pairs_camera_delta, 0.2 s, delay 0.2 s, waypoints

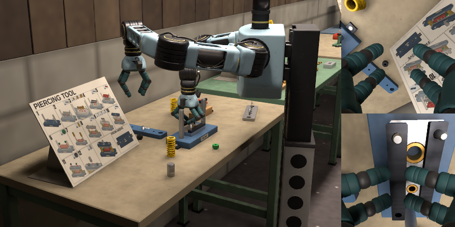R 71 47 1880, 0 95 30, 84 16 -51, 13, tips 19 -15 108, 19 14 107, -19 14 108, -19 -14 107. L -130 -79 1653, 1 95 30, -95 11 -30, 34, tips 19 25 131, 19 -25 131, -19 -25 131, -19 25 131. Base. Camera 665, -1 -95 -30

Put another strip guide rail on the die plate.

R: position x=+0 y=+17 z=+5 rotation rx=+0.1 ry=-0.3 rz=-0.6 grip=-13 thumb thumb_x=+0 thumb_y=+2 thumb_z=-1 index index_x=+0 index_y=-2 index_z=-2 middle middle_x=+0 middle_y=-2 middle_z=-2 ring ring_x=+0 ring_y=+2 ring_z=-2 | L: position x=+0 y=+0 z=+0 rotation rx=+0.4 ry=-0.1 rz=+0.3 grip=+1 thumb thumb_x=+0 thumb_y=+0 thumb_z=+0 index index_x=+0 index_y=+0 index_z=+0 middle middle_x=+0 middle_y=+0 middle_z=+0 ring ring_x=+0 ring_y=+0 ring_z=+0 | base forward=+0 left=+0 turn_left=+0.0
